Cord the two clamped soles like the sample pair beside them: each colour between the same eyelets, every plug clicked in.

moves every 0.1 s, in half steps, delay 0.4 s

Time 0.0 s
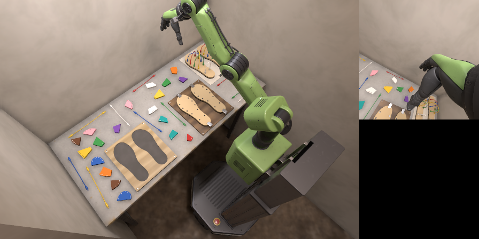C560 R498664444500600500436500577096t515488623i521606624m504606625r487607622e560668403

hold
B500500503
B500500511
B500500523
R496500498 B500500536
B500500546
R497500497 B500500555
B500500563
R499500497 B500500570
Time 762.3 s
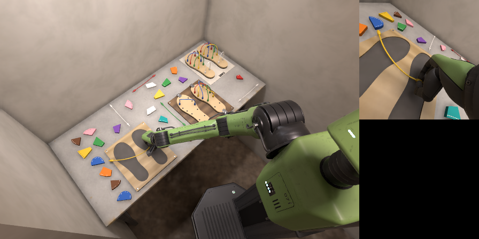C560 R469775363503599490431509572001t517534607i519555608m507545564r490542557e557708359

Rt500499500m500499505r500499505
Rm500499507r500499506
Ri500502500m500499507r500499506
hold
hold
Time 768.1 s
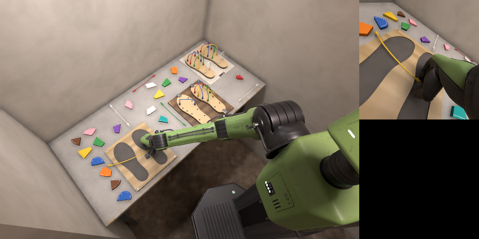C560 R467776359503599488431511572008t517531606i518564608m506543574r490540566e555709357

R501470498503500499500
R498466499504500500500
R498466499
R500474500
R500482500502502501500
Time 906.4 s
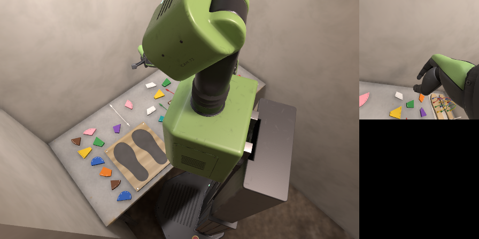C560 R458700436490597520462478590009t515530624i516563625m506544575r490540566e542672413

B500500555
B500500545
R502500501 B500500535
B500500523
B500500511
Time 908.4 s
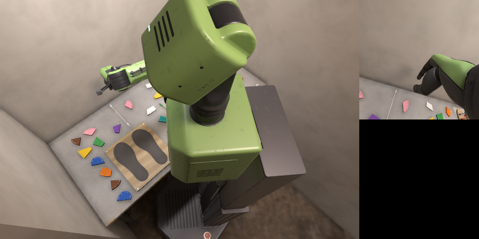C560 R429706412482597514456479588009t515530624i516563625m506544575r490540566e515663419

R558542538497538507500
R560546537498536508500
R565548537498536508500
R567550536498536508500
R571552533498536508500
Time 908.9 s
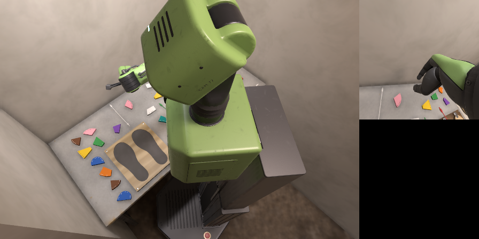C560 R443716422480597517490481598009t515530624i516563625m506544575r490540566e522658421

R573554532498536508500
R576554526498536508500
R580554522498538508500
R582554518500536509500
R582554514500536509500
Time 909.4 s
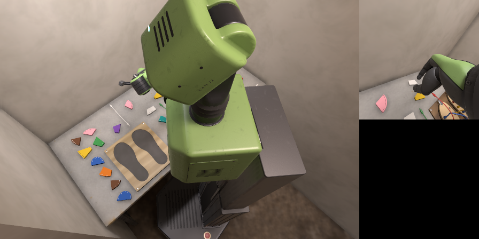C560 R461729432479595522523483596009t515530624i516563625m506544575r490540566e530658420

R577550509498532508500
R565542503499526506500
R547530499500520504500
R529518498500514504500
R516510499
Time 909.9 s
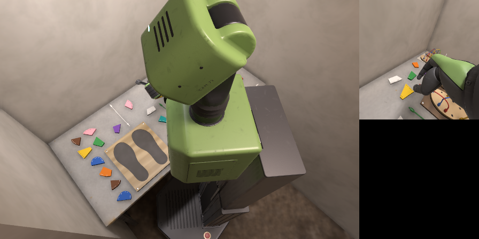C560 R483744438479594528555487582009t515530624i516563625m506544575r490540566e539662414

R507506499500502500500
R503502499
hold
R500500500500500500500
hold
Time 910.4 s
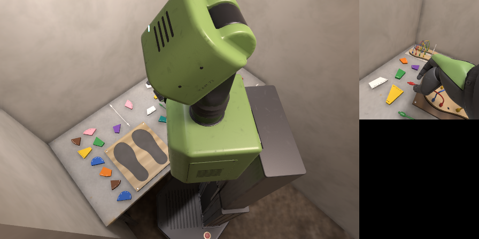C560 R492749438480593531566490574009t515530624i516563625m506544575r490540566e542663411

Ri500499500
R499506502t501505499i501495499m500500498r500500499
R499512506499500497500t501500500i500499500m500500499r500500501
R500514509t500504499i500496499r500500499
R501512507t500499501i499502501r500500501
R500508504i499502500m500500501
R499504502500500500500
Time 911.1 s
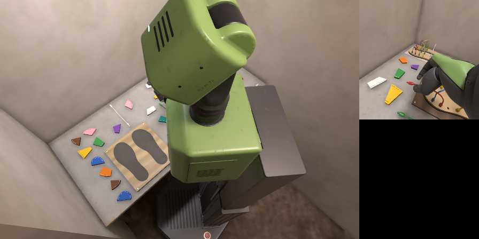C560 R493751439480593531566490574005t515532624i516561625m506544574r490541565e542664411

R500502500
hold
hold
R502506501498500499500
R504510502
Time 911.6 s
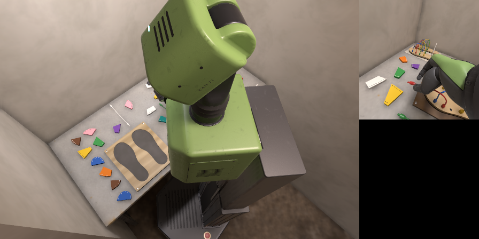C560 R493753440481593530566490574007t515531625i515562625m506544575r490541566e541665410

R501514503
R500514504497500501500
R499512502
R499508502
hold
R500502500
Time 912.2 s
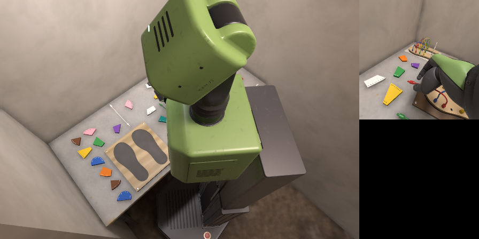C560 R493755441481594529566490574007t515531625i515562625m506544575r490541566e541667409

R498502499500500500500
Rt500506500i500496501
hold
Rt500506500i501495500
Rt500506500i501493500
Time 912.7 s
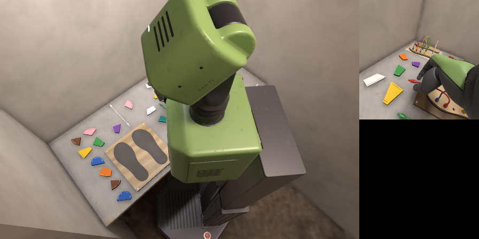C560 R493757441481594528566491574007t515531625i515562625m506544575r490541566e540667408

Rt500505500i501493500
Rt500506500i501493499
Rt500505498
Rt500509497i501490497m500500497r500500498
Rr500500497
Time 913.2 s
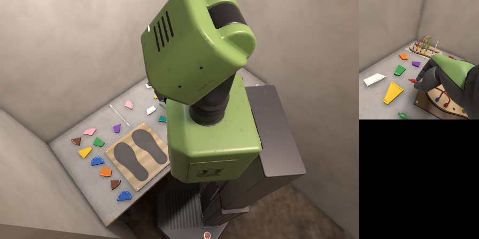C560 R493757441481594528566491574000t515538625i516557627m506544575r490541566e540667408

Rt500510497m500500497
Rm500500497r500500497
Rm500500497r500500497
Rm500500497
Rm500500497r500500497
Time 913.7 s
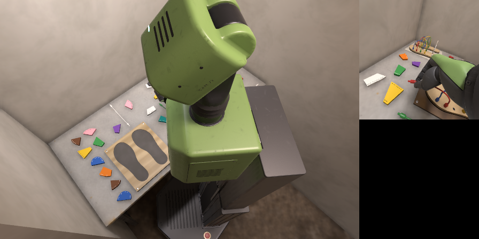C560 R493757441481594528566491574000t515538625i516554626m506544572r490541564e540667408

Rm500500497r500501498
R503500497500500496500
R506498496500496487500
R507498494499494478500
R506496492496492470500
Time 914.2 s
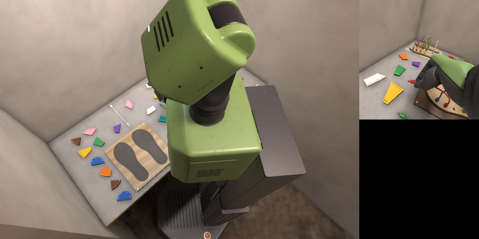C560 R493757441481594528566491574000t515539625i516554626m506544567r490541560e540667408

R504496491494490464500
R503496495493490464500
R500496496493492464500
R499496497490494465500
R500496500490494465500
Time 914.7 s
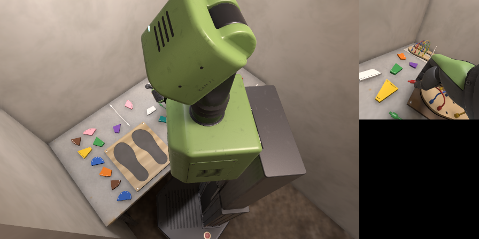C560 R495757439500597525558479578000t515539625i516554626m506544566r490541559e538671406

R502494501488494464500
R504492500487494465500
R508490502487494465500
R513488501486494465500
R517486501486496465500
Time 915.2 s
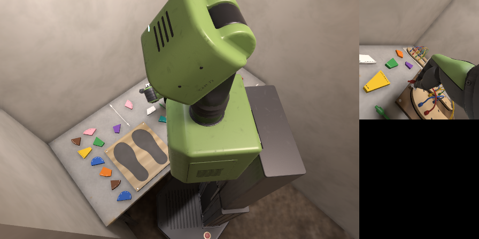C560 R496756439531593518544469584000t515539625i516554626m506544566r490542559e531676404

R525486503485496466500
R531488504485496466500
R538494504482498467500
R542504504480498467500
R549518503479500470500
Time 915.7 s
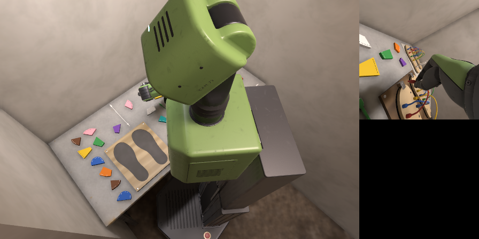C560 R501752439559581508530469590000t515539625i516554626m506544566r490542559e526678403

R554532503477502474500
R547540502479504479500
R533540504484508486500i502490497r500501499
R516534503492510494500t500511497i502489497m500501499
R504524500498508499500
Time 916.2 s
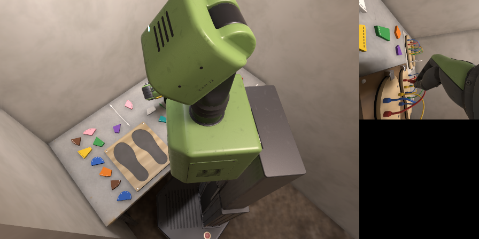C560 R514754439579561495522480595000t515539625i516554626m506544566r490542559e524680401

R500514500
R501508498502504501500
hold
R500502500500500500500m500499501
hold
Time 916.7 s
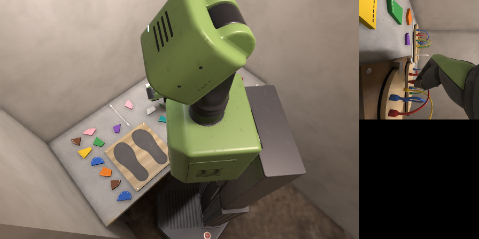C560 R519762439582555485528486595000t516539625i516554626m506545565r490542558e517684398

hold
hold
R500504500508510502500
R497508501514518502500
R496508500512514503500
R497506501504508500500
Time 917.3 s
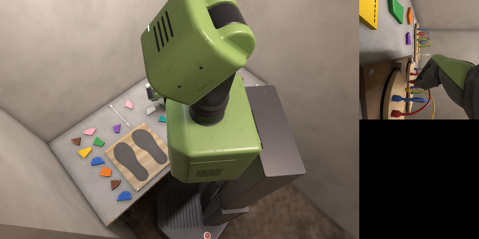C560 R519762439582555484529486595000t516539625i516554626m506544566r490542558e516684397

R502504501
R502504501500504500500t500508497i501491497
Rr500499501
Rt500509497i501490497
Rt500511497i502489497
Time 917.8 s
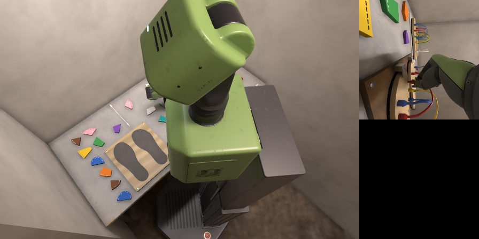C560 R518764440579557479538479590000t516539625i516554626m506544566r490542558e509685396

Rm500501499r500500499
R500502500501498503500
R500502500503488508500m501500500
R503500499505480513500r500500501
R505500498503476517500
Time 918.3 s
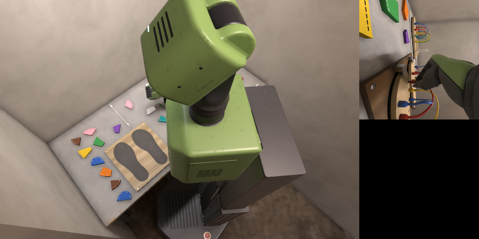C560 R519764440579557479539479589000t515539625i516554626m506544566r490542559e508685396

R506500496503474521500
R504498495502476523500m500500501
R504498495502476525500
R503498497501478527500
R503498497498480528500
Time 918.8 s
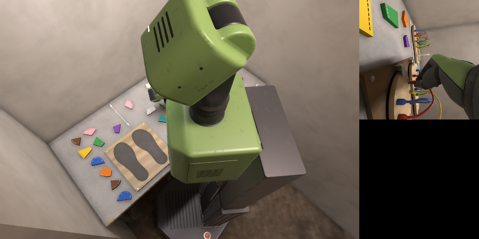C560 R519764440574567493527480594000t515540625i516555626m507544566r490542559e523682398

R506498496497482530500
R506498496496484531500
R505500498496486531500
R504500500496490533500
R504500500495496535500
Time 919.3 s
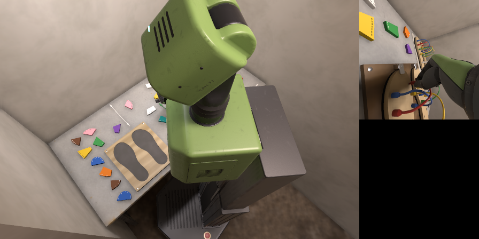C560 R519764440556583506512484598000t516540625i516555626m507544567r490542559e540673403

R505500498495500535500
R505500498496506533500
R503500499495508531500
R501502498495506520500
R500504500498504508500
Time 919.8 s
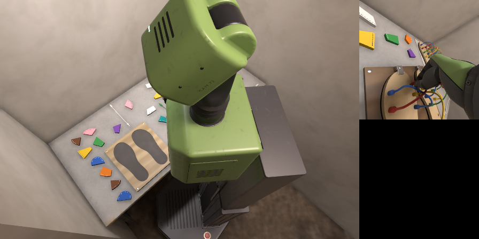C560 R520764439529596506509491599000t515540625i516555626m507544567r490542559e549661408

hold
hold
R498506499
R498508499
hold
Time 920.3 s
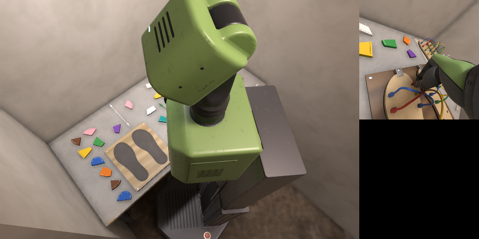C560 R520764439515599504515494599000t515540625i516555626m507544567r490542559e551657410

hold
hold
R495508502
R495510502500502500500
R495510502
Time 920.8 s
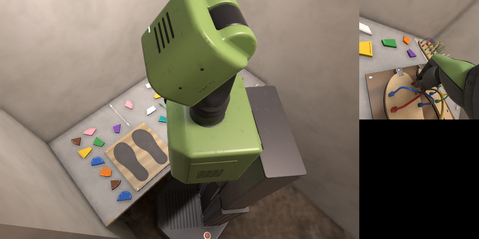C560 R520764439515599503515494599000t515540625i516555626m507544567r490542559e551657410

hold
hold
hold
R498510504
hold
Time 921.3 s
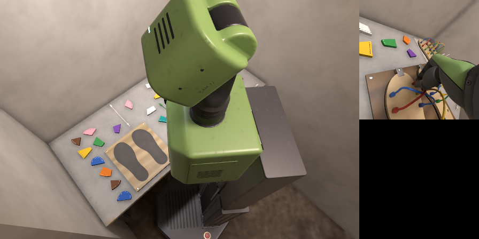C560 R520765439515599504516494598000t515540625i516555627m507544567r490542559e551658409

hold
hold
hold
R497512503
hold
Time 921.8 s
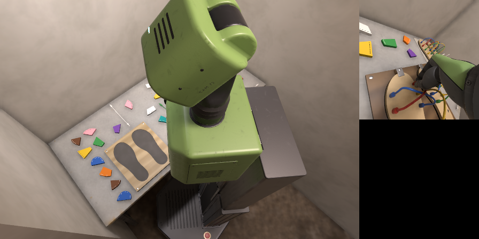C560 R520765439515599504516494598000t514540625i516555627m507544567r490542559e551659409

hold
hold
hold
R499512502497502501500
R501512503
hold
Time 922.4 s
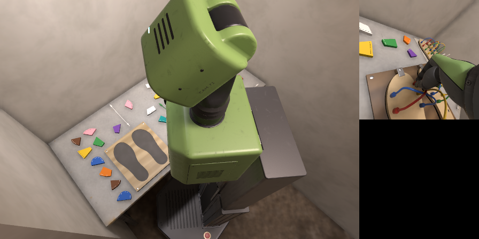C560 R520765439515599504516494598000t513541625i516556627m507544567r490542559e551659409

hold
hold
R498512504
R498514504
hold
hold
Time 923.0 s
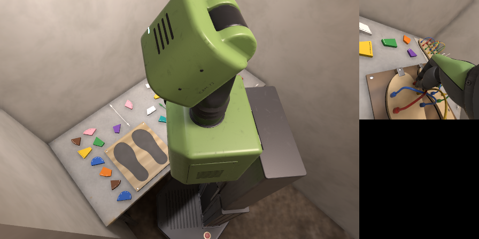C560 R520765439515599504517494598000t512541625i516556627m507544567r490542559e551659409

hold
R498514504
hold
R498514504
hold
hold
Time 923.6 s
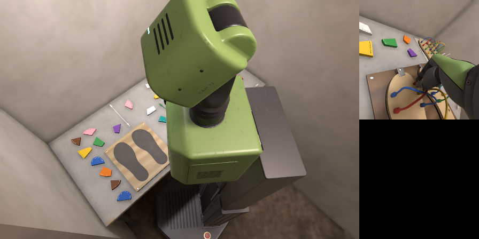C560 R520766439515599504517494598000t511541625i516556627m507544567r490542559e551660409

hold
R501510503499502502500
hold
R503500503500500500500
R506492505
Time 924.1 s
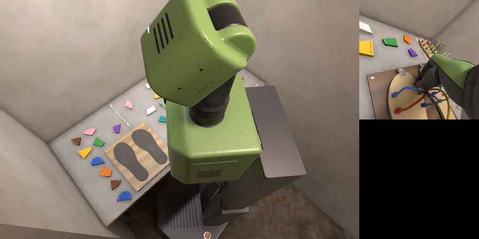C560 R519766439515599503517494598000t511541625i516556627m507544567r490542559e550660408

R506492505501498498500t504505498i501492497m499500502r500500502
Rt503498499i499502499m499499505r500499505
Rt502493499i498509500m499500506r500499506
Ri498510500m500500505r500499505
Rt501493499i499508500
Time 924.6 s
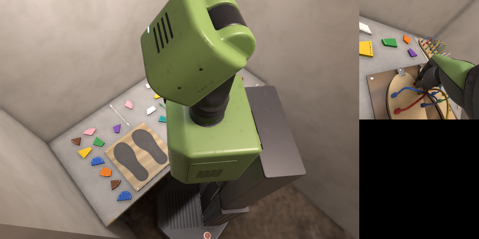C560 R520766439514599503517494598000t513539625i517553626m507544567r490542559e551659409

hold
Rt500496500i500501500
hold
hold
hold
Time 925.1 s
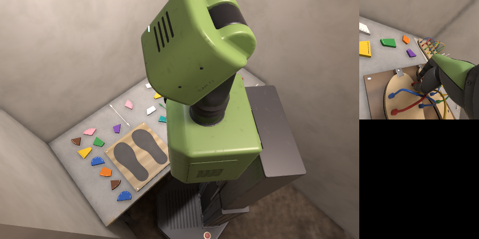C560 R520765440515599504517494598006t516532624i515562625m506544574r490540566e551659409

Rt499500500
R498500499t499501500
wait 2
Rt500501500
hold
R497496501t500499500i500502500
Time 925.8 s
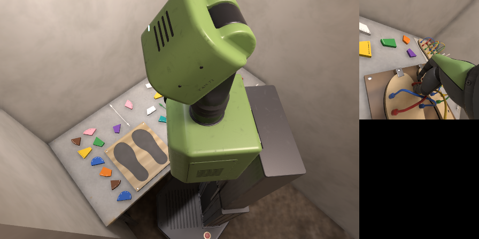C560 R520765440515599504517494598008t515530624i515562625m506544574r490540566e551659409

R493476506504498502500t499498500
R487452509507496503500
R475428515511494505500t499498500
R468418516515496505500
R461446513515504509500t501500500
R456482508513514515500
R457510507509518515500
